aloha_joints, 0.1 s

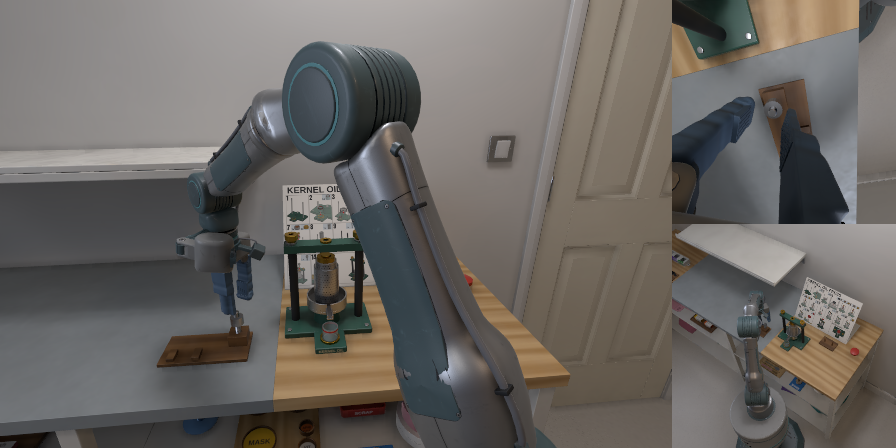R joints -38 22 97 0 60 -22, 457 333 106, 1 0 -100, -87 49 -1, 37. Torso joints 71. Base. Camera -180 167 515, 93 -8 -35, -9 -100 -1
[-0.665, 0.391, 1.698, -0.007, 1.040, -0.387, 0.42, 0.071, 0.000, 0.000, 0.000]

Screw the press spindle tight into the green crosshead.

[-0.667, 0.400, 1.707, -0.007, 1.023, -0.385, 0.42, 0.071, 0.000, 0.000, 0.000]
